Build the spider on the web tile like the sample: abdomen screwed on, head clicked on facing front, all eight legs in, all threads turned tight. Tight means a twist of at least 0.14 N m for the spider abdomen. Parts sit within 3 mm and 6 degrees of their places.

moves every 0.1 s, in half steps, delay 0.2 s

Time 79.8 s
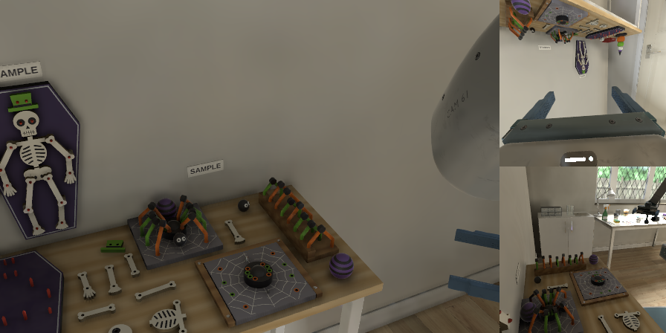C532 R586643410408507540460503408110e612564351

hold
B504500500
B515500500
B529500500
B543500500
B553500500
B560500500
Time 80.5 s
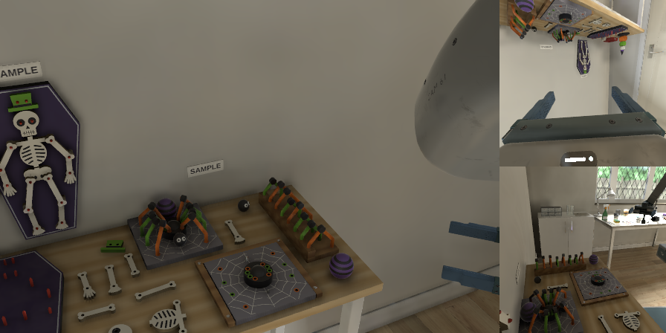C532 R584643421408507540460503408110e610564361

B563500500
B562500500
B556500500
B547500500
B535500500
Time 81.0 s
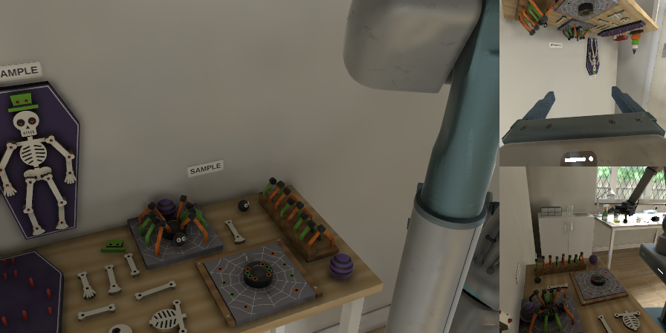C532 R579643452408507540460502408110e604564392

B521500500
hold
hold
hold
hold
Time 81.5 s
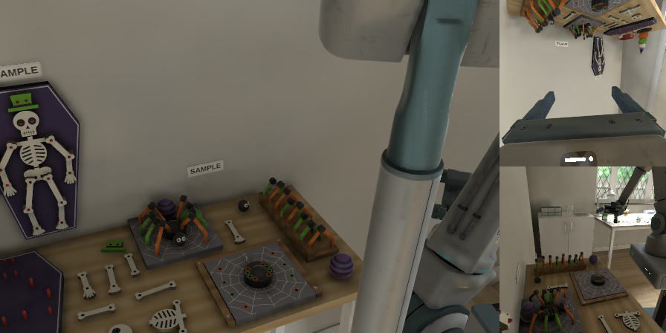C532 R577643461408507540461503408110e602564402

hold
hold
R492512505511498481466
R483526511524494460500
R475538514534488442500
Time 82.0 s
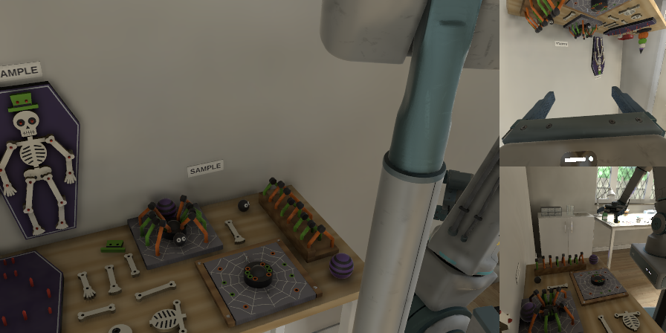C532 R577644462409510540461507408092e601564402

R475544516538482431500
R473548520541476425500
R473548520541470425500
R476548519538462427500
R479546518534456427500
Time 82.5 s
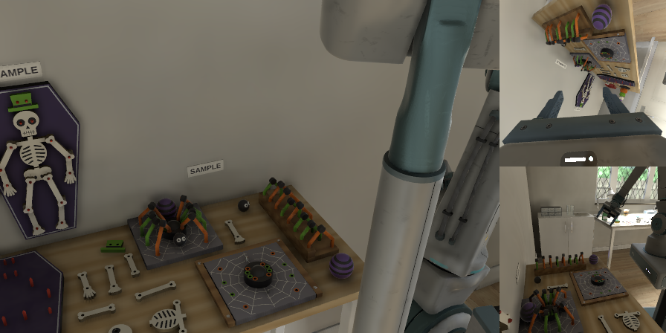C532 R569657467422554533503555417076e585559399

R477546517528452429500
R477544517523446432500
R479544518518442434500
R480542518515438437500
R480540518510434440500
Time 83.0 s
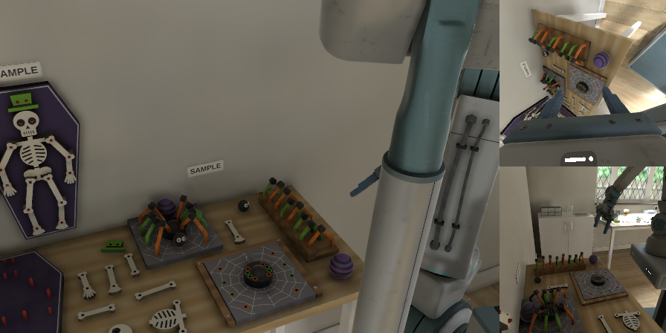C532 R564668471451585520565551444076e574557398

R481540516503432441500
R480546518497430445500
R481556516493432450500
R489572513492450465500
R496582505494474481500e516534589
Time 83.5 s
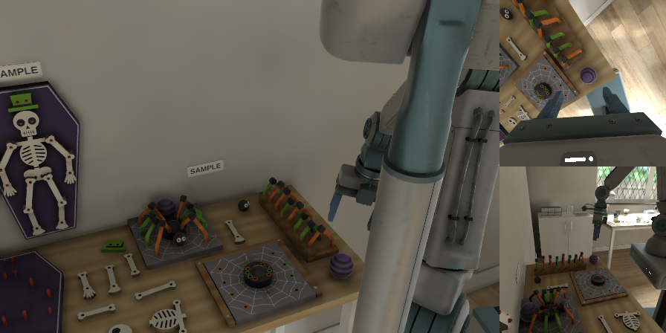C532 R558680476491600503600509499076e576560412

R500572500498490493500
R501554498
R501532498
R500516500
R502506501
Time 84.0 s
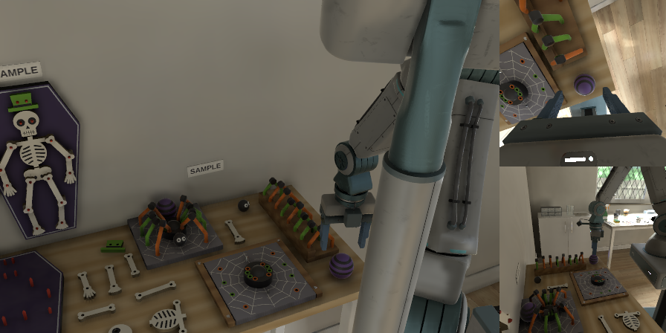C532 R557697476500600500599500511076e578567428

hold
R500502500
hold
hold
hold
R504508500500500500494
